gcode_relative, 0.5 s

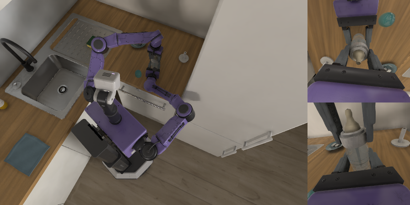R 547 185 972, 81 58 -14, 58 -81 0, 55. L 546 184 1030, 0 0 -100, -37 93 0, 55. Base. Camera -39 -360 2112, 29 27 -92, 70 -71 2

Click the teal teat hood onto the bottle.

T1 G91 G1 X0.0 Y0.0 Z0.0 A0.0 B0.0 C0.0 S50.0
T2 G91 G1 X-0.7 Y-0.1 Z3.9 A0.0 B0.0 C3.7 S73.6
